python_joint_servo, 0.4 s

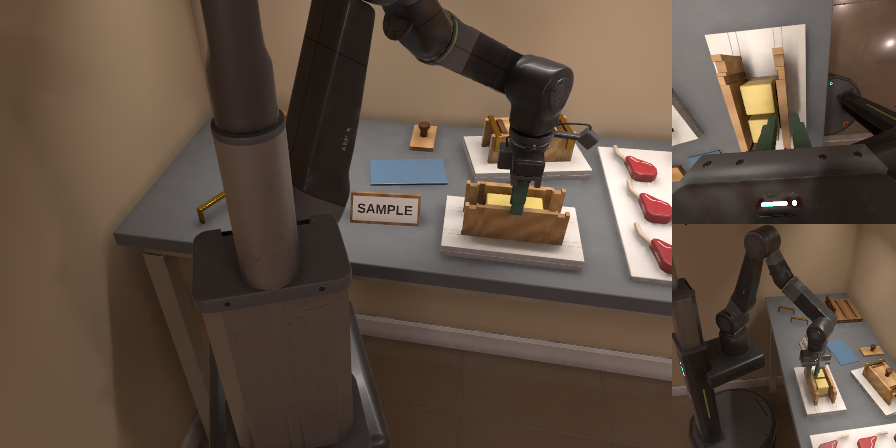R joints 65 30 91 0 59 49, 196 -442 104, 0 0 -100, -92 40 0, 19. Torso joints 457. Base. Camera -524 -8 704, 77 -12 -63, -18 -98 -4
arm.servo_j([1.129, 0.525, 1.581, -0.003, 1.037, 0.852])
arm.gripper.move(0.019)
torso.move(0.457)
base.move(0.000, 0.000, 0.000)

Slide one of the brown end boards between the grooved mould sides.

arm.servo_j([0.983, 0.440, 1.622, -0.002, 1.082, 0.999])
arm.gripper.move(0.024)
